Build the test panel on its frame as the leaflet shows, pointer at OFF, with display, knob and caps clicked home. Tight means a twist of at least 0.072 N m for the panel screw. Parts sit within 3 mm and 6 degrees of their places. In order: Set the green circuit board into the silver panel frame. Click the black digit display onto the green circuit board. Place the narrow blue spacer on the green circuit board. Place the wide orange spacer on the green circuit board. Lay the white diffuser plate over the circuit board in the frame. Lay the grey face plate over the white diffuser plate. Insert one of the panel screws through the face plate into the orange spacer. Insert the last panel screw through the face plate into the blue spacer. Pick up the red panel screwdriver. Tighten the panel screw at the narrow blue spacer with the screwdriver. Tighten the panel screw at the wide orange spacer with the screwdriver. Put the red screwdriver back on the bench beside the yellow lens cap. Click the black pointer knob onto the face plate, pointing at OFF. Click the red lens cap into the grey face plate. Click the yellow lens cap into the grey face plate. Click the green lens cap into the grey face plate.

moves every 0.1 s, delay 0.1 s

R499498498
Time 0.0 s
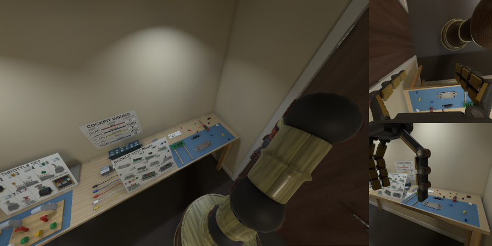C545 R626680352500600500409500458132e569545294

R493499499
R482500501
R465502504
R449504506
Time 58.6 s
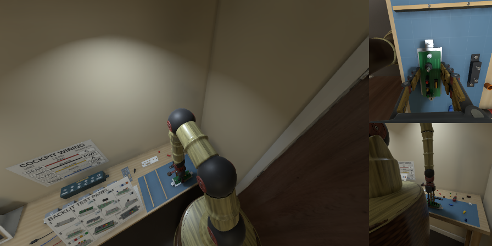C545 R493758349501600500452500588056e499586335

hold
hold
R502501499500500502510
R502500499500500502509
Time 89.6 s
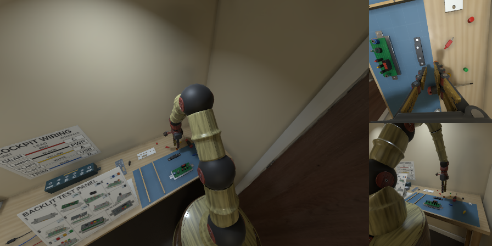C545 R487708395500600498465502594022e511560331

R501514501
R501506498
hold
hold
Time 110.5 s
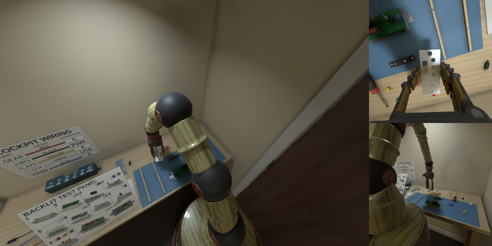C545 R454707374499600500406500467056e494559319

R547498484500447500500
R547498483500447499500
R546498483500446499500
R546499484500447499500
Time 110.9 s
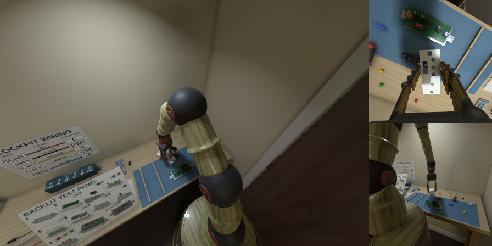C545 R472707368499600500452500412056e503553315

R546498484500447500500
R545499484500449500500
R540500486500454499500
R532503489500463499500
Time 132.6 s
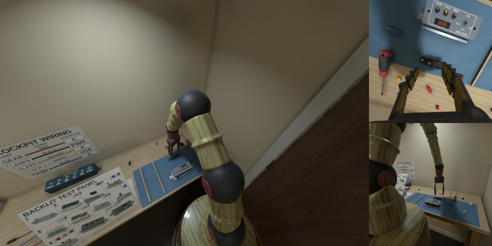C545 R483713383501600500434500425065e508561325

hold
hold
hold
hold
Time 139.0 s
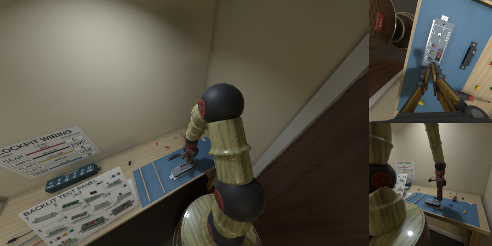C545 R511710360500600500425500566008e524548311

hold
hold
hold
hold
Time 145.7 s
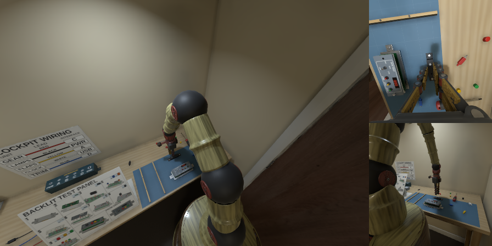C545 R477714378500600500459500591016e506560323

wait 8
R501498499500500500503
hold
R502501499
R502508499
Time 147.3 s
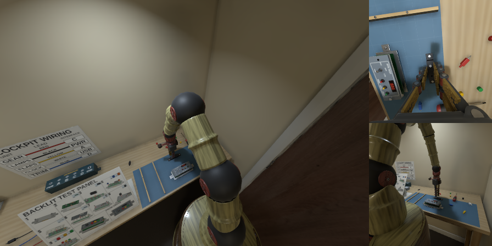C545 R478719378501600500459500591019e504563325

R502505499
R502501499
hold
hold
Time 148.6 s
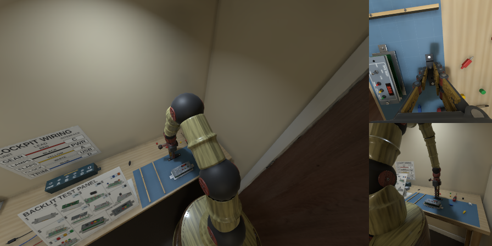C545 R478722378500600500459500591016e504564327

R501499499
hold
hold
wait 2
R502488499
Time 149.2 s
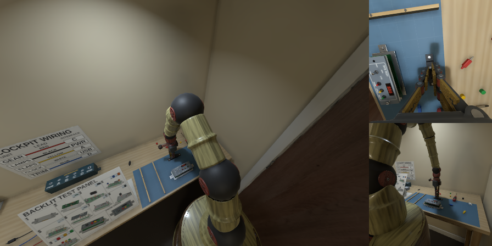C545 R478722378500600500459500591008e504564327

R502475499
R502461497500497500500
R503457489500492500500
R506466471500477500500
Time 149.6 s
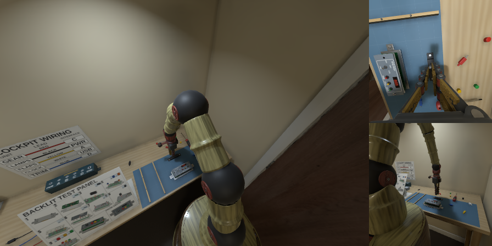C545 R478712377500600500457500590008e506559322

R509480452500462500500
R512493440499452499500
R512497439499450500500
R511504447499456500500
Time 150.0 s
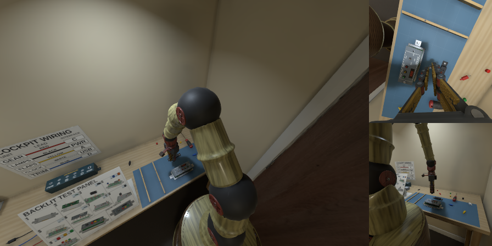C545 R481704359500600501418500557008e510550309

R509509459499466500500
R506514477499480500500
R502514491
R501509498
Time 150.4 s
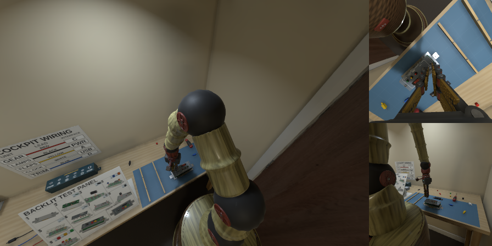C545 R483709346500600501402500519008e511547303

R501502500
hold
hold
hold
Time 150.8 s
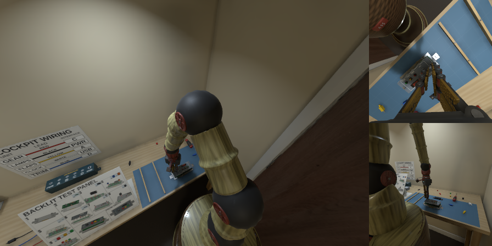C545 R483710345500600500402500519008e510549304

hold
hold
hold
hold
hold
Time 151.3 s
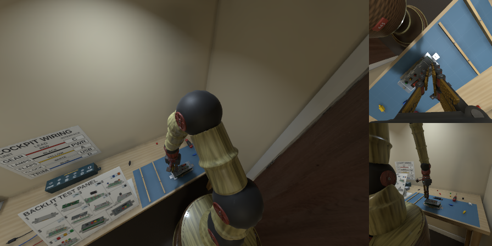C545 R483710345500600500402500519008e510549304

R501499500
R500501500
R500503500
R501505500
R502505500
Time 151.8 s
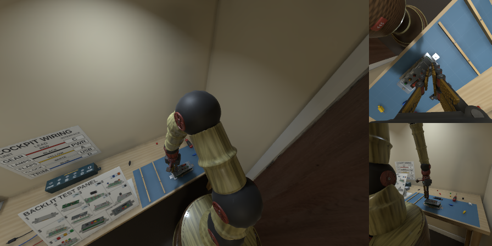C545 R483712345500600500402500520008e509549305

R502505499
hold
hold
hold
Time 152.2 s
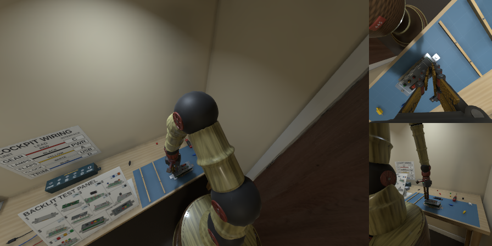C545 R483714345500600500402500519008e508551306

hold
R501500500
R501501500
R501501500
R501501500501501500500
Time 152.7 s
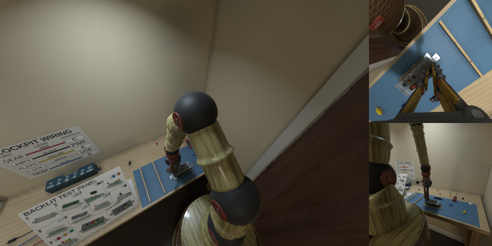C545 R483714345500600500402500519008e508551307

R502501500501510500500
R502501499500520500500
R503501499500534500500
R503501499500543500500
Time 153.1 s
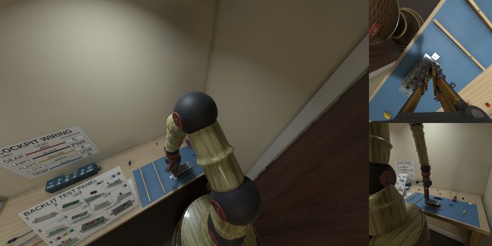C545 R483714345500600500407500536008e508551307

R503501498500545500500
R502500498500540500500
R502498499500525500500
R501497500
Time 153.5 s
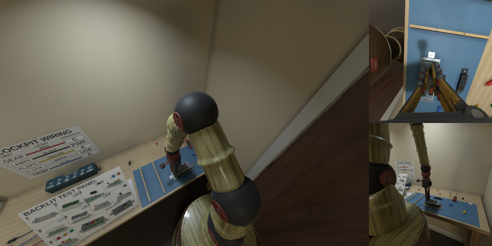C545 R484714345500600500441500581008e508551307

R501496500
hold
hold
R501496500501500500540
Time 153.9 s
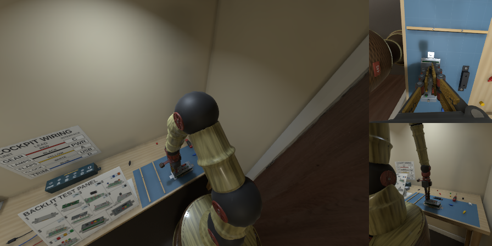C545 R484714344500600500444500583008e509551306

R500496500501500500540
R501496500500500501540
R501496500500500501540
R501497500500500500540
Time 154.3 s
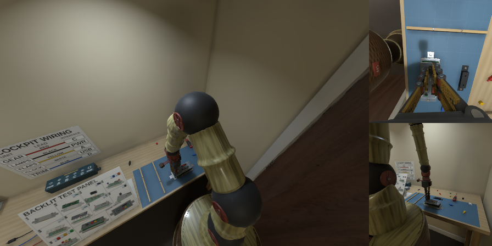C545 R484714345500600500444500583013e509551306

hold
hold
hold
hold
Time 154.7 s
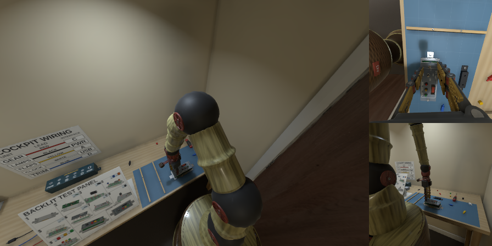C545 R484713345500600500444500583046e509550306

hold
R502493500
R502483501500499501500
R506478513500492501500
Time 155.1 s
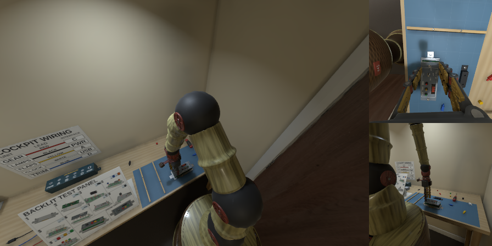C545 R484712345500600500444500583050e509550305

R515482532500479500500
R522491550500469500500
R524497559500464500500
R525499560500462500500
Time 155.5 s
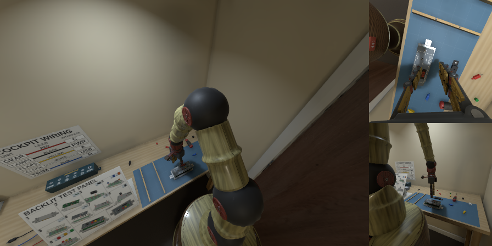C545 R490706359499600500422499562050e514548307

R525498559501462499500
R525498559501462499500
R526498559501462500500
R526499560501462500500
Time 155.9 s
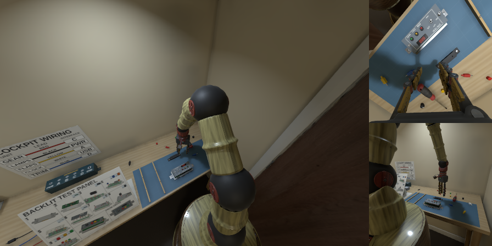C545 R500706382500600499401500514050e519554319

R525499559502462500500
R522501553502465499500
R519501546501470499500
R514505532501479499500
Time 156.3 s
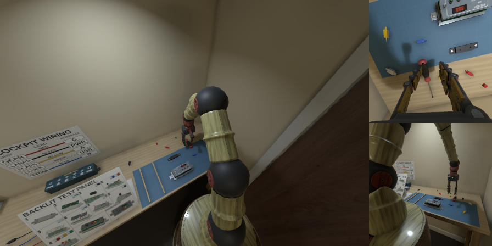C545 R509707404499600499406499465050e523561331

R507509517501489500500
R502510503501496500500
hold
hold
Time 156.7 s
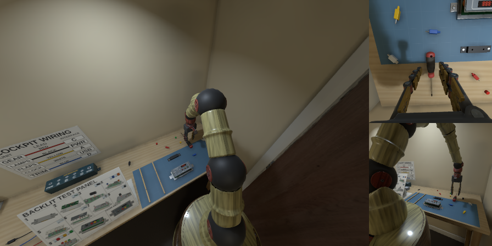C545 R512711411500600499413499451050e525567337

hold
hold
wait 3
R499498499
hold
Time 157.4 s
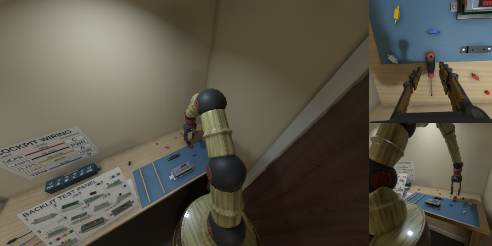C545 R512710411500600500413500452050e524567337

hold
hold
R500507499
R499516499
R499522498
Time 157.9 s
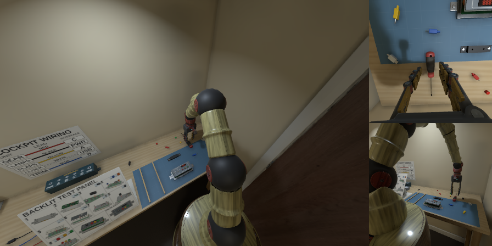C545 R512711411500600500412500452050e524567338

R499521499501501500500
R500519499
R501517498
R501513498
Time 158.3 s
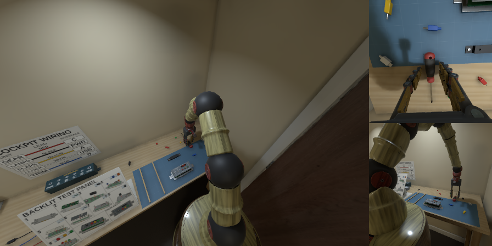C545 R512720411500600500412500452050e523573342

R500510499
R500505499
hold
R500498499
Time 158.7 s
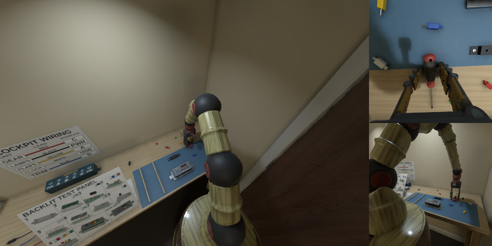C545 R512725411500600500412500452050e523576344

hold
hold
R500498499500500500472
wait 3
R500499499
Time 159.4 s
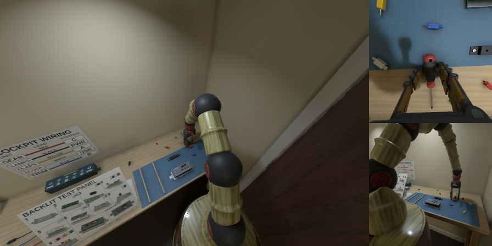C545 R512725411500600500412500452049e523576344

hold
hold
hold
hold
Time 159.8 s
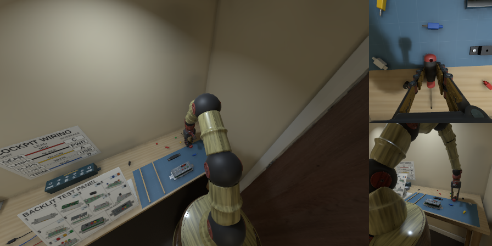C545 R512725411500600500412500452033e523576344

hold
hold
hold
R500486499
R500472499
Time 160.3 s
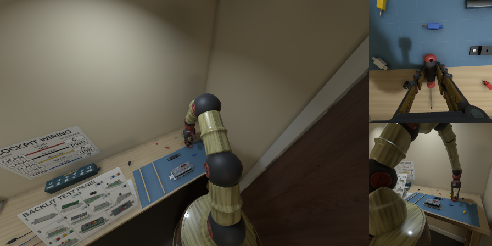C545 R512725411500600500412500452032e523576344

R500457500
R499452497500499500500
R494450493501493497500
R487453485502484494500
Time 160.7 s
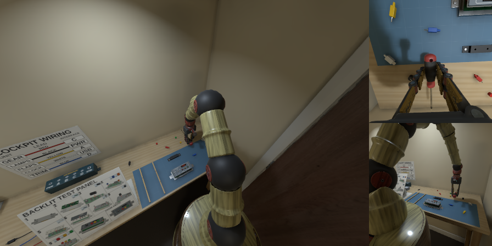C545 R512712410500600501412500452032e524567337

R476466474503472489500
R468479464503463485500
R462488459502458481500
R462489459501458480500
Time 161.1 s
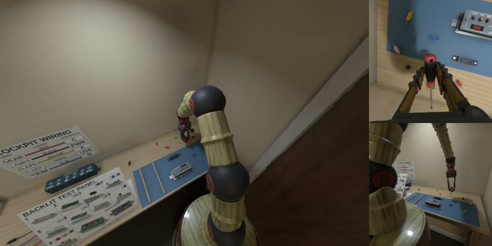C545 R503698402512599506434513426032e517557325

R463490459498458479500
R464490459496459479500
R464489460493460477500
R466490460491462476500
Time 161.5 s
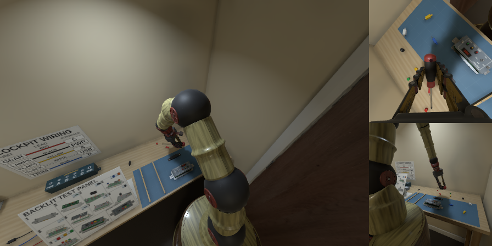C545 R489694386533592519492523403032e504554313

R469495464490466477500
R474503469491472480500
R484514480494483487500
R494523491497493494500
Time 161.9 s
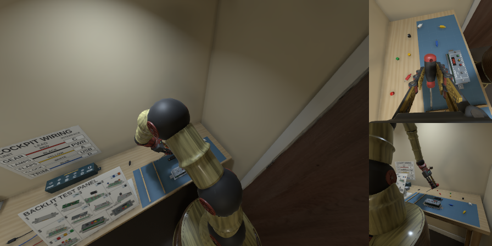C545 R475693372550582528542505410032e490556306

R501524498
R503520500
R501509499
R501502498500499501500
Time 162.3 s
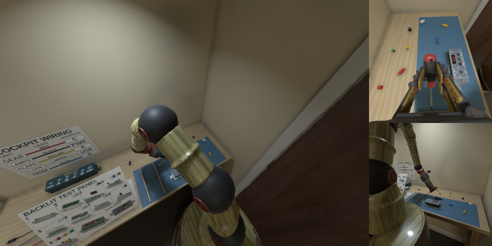C545 R474702370553579529548500412032e484563308

hold
hold
hold
hold
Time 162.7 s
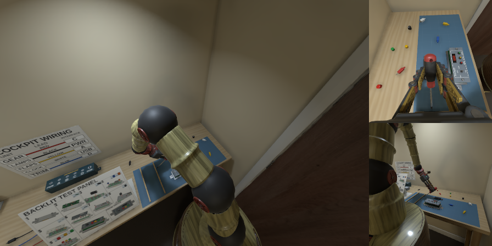C545 R473703370553580530549500413032e484563309

hold
R502499500
R503499500
hold
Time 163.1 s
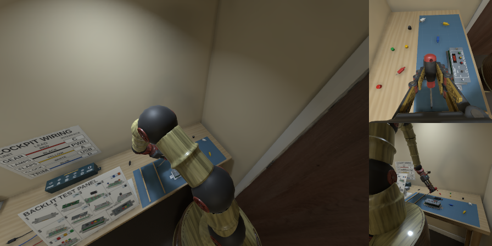C545 R473703370553580529549500413032e484563309

hold
hold
R497497497500500501500
R494496495499500502500
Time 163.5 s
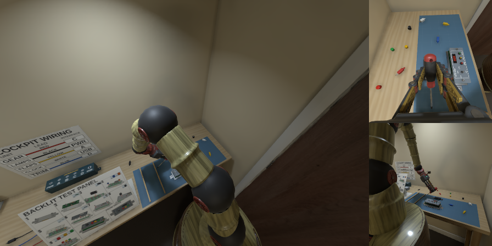C545 R474703370553580529549500413032e484563309

R493494495498500503500
R494492496497500504500
R493489495496500507500
R491487494495500509500
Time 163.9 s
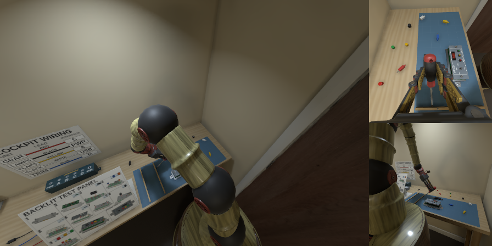C545 R471701368550582528548500412032e484562307

R488485492494500511500
R487485491494500511500
R485484491494500512500
R484485491493500512500
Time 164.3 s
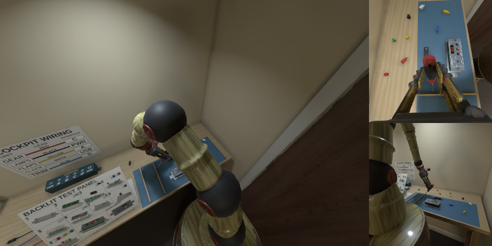C545 R466696366538590522549501413032e490556304

R483486491493501512500
R483488490493501512500
R483490489493501513500
R483491489493500512500
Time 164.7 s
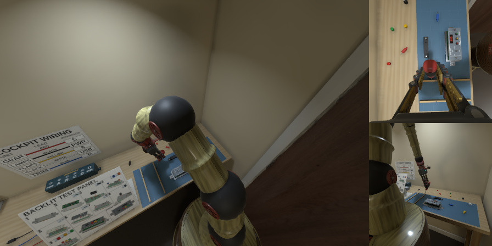C545 R459692362524596513548500412031e495551302

R484492490494500512500
R485493491494500511500
R486495491495500510500
R488496492495500509500
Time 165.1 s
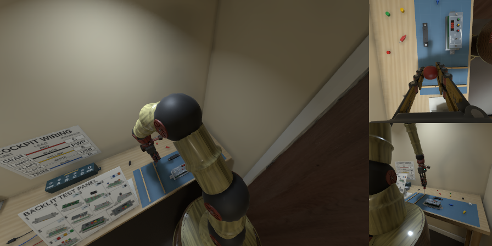C545 R452689358510599506548500412031e498548300

R490497493496500508500
R493498494496500507500
R495499495497500505500
R497500496
